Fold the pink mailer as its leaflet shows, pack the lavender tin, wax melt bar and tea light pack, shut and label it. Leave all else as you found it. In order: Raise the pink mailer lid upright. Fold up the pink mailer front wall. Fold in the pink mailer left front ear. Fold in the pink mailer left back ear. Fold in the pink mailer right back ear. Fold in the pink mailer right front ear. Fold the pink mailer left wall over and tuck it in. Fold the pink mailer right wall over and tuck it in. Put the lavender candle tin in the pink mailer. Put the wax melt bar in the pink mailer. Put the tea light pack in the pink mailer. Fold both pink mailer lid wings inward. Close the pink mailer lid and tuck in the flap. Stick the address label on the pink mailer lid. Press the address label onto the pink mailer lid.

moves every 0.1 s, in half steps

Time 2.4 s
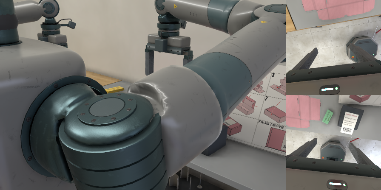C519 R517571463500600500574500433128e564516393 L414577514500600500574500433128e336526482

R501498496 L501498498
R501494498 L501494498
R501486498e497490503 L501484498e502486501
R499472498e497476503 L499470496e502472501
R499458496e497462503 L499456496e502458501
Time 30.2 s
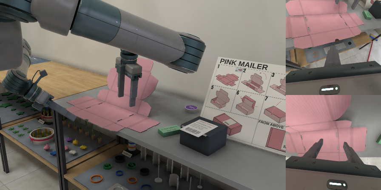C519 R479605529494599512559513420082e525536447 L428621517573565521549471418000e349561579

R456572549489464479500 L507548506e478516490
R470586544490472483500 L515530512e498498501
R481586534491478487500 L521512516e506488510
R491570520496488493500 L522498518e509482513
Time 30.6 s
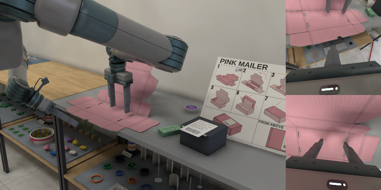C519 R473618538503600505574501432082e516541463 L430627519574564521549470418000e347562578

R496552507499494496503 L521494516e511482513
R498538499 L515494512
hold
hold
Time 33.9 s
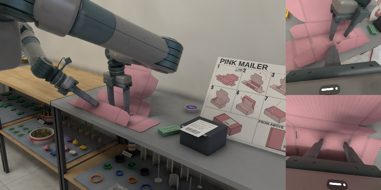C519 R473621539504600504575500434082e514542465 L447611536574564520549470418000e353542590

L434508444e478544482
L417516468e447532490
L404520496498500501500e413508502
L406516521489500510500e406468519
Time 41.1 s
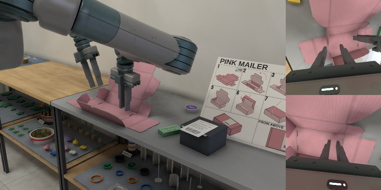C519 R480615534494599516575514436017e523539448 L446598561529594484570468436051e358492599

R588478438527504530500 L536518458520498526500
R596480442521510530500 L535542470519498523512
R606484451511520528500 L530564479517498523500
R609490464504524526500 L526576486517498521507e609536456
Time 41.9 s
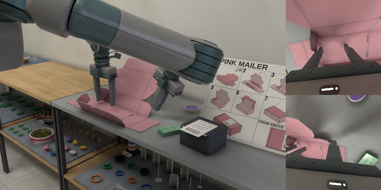C519 R514612527472591532557542430000e530536422 L456617553504600504575500434084e393500586

R505524576507506506500 L496536499502500501500e503542497
R466530559512508509500 L496532499
R440526532512506509500 L499526498
R434520508 L499534498
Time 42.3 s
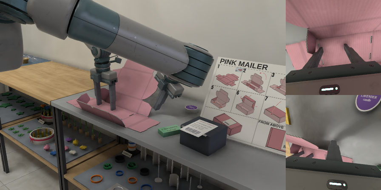C519 R513616538469588537553548430000e528541429 L456621553504600505576500435084e394505586

R451514498503502503500 L499536498
R475508500
hold
hold
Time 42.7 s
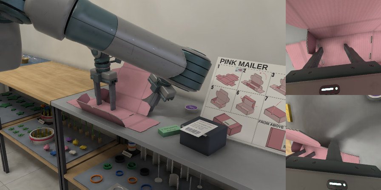C519 R505618538468586539551550431000e527544428 L456621553504600505576500435084e394505586

hold
R489498472503494497500
R477494446506488493500
R461486444509476490500
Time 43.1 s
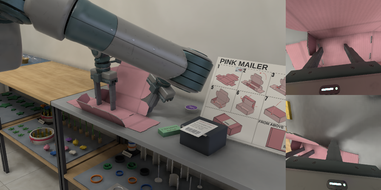C519 R503618534469586540554550433000e527543424 L456621553504600504576500435084e394505586

R448478464512468487500
R428476490509472488500
R416480507506482491500
R415492532503490497500
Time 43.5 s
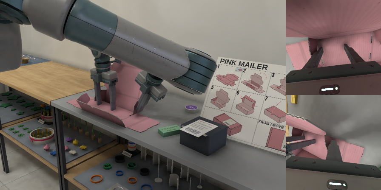C519 R492614530469586540568550445000e528543421 L456621553504600504576500434084e394505586

R425506551
R445516566
R467518570
R485512550
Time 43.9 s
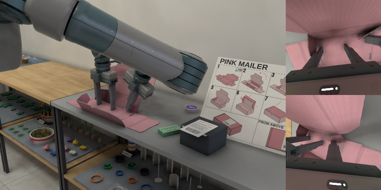C519 R481616540468586540569549447000e525547432 L456621553504600504576500434084e394505586

R497504520
R512492470e510486471
R523480429
R529472406
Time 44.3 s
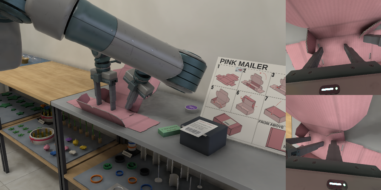C519 R482615538469586540569550447000e525545430 L456621553504600504576500434084e394505586

R526468399
R517470395494500498500
R511476387487500495500
R512488383478500490500
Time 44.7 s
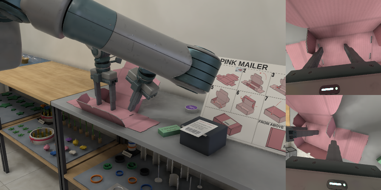C519 R486610519470588538569547446000e529539413 L456621553504600504576500434084e394505586

R515498380474502489500
R501506385476502490500
R479512391481500493500
R451516402
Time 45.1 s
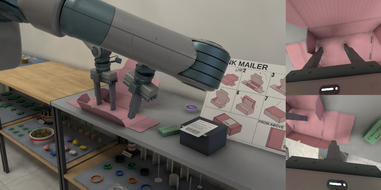C519 R486610498476594526571535439000e531535402 L456621553504600504576500434084e394505586

R434518421
R428524460501500504500
R433530505506500508500e489532510
R445530544508500510500e490536537
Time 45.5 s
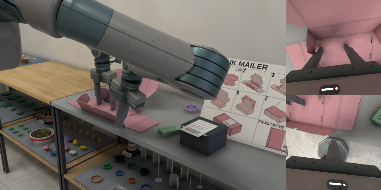C519 R474614489475593526571536439000e529538397 L456621553504600504576500434084e394505586

R467526562508500508500
R507516562
R541506558
R549492565
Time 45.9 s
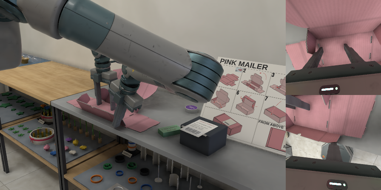C519 R473618499472591529570540441000e528542404 L456621553504600504576500434084e394505586

R534482577
R510480589
R488484592
R461496579
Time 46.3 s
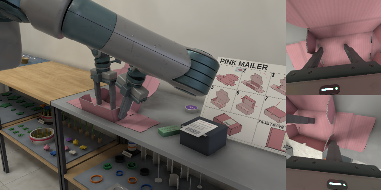C519 R476615514471591529570541441000e528542417 L456621553504600504576500434084e394505586

R439506559
R427514533
R430514513
R454510500
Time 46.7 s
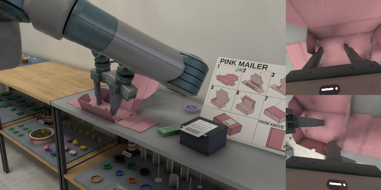C519 R465616521472592529570540441000e525547427 L456621553504600504576500434084e394505586

R484504498
R534494496
R573484490
R588472471
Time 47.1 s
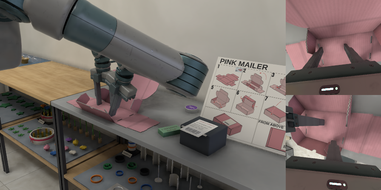C519 R468616520472591529570540441000e525546426 L456621553504600504576500434084e394505586

R577462452499500502510
R559442457499504502507
R545424479497510503503e525446469
R531432500493520504500
